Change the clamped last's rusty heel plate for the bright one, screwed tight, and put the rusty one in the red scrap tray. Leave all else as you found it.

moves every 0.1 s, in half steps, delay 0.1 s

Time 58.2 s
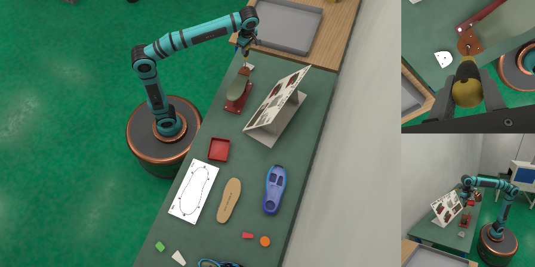C564 R534821519499600501446501416031

R498502498500464500500
hold
hold
hold
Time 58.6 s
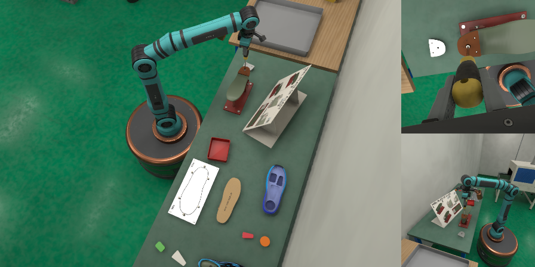C564 R534821519499600501466501406031

R498492500500500500505
R498484500
R498476500500504500500
R502474502500510502500
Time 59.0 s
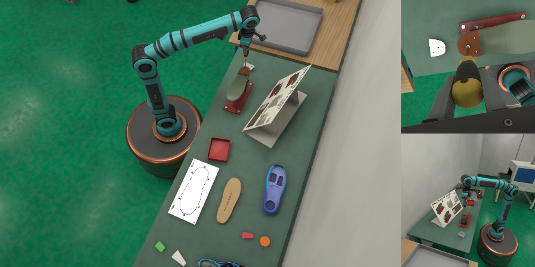C564 R534819519498600501465500406031

R513472507502526504500
R528470513505544508500
R543470522507568511500
R555472528511586513500
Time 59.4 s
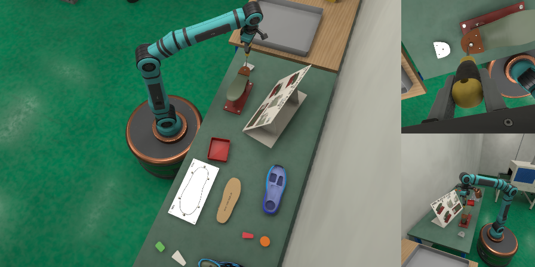C564 R538814521495600504443500418031

R564476533516596514500
R568478535519602512500
R570480535521604508500
R572484534521606504500
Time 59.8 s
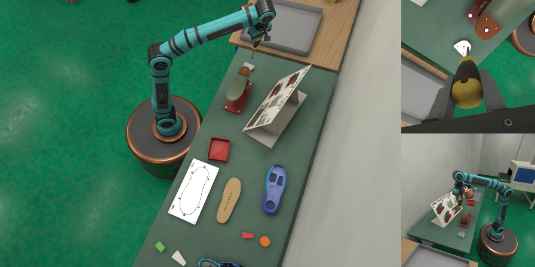C564 R551811528493598518406500466031

R572488534522606500500
R576492534522606498500
R578494534521604494500
R580498532521604490500
